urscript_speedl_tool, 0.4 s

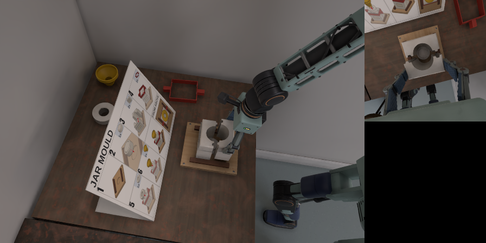R 185 761 408, -15 99 8, 15 -6 99, 103. Base. Camera 893, 4 86 51, 100 -4 0

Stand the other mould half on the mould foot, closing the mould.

speedl(in_tool([-0.001, 0.000, 0.023, 0.02, 0.02, 0.00]), a=5)
rq_move(82)
set_base([0.000, 0.000, 0.000])
